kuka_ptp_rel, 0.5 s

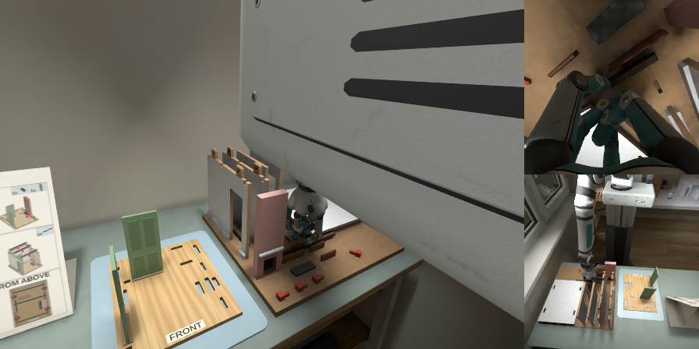R joints 17 73 92 0 15 -22, 532 -141 53, 0 0 -100, 100 8 0, 22, tips 0 -16 145, -20 7 92, 12 16 147, -12 16 146, 14 4 119. Torso joints 934. Base. Camera 58 258 469, 82 -45 -36, -46 -89 5

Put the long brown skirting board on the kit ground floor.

PTP_REL {A1 -0.22, A2 1.91, A3 -1.30, A4 0.00, A5 -0.59, A6 0.23}
GRIP(21.0)
SET_thumb({thumb_x 0.0, thumb_y 1.1, thumb_z -0.5})
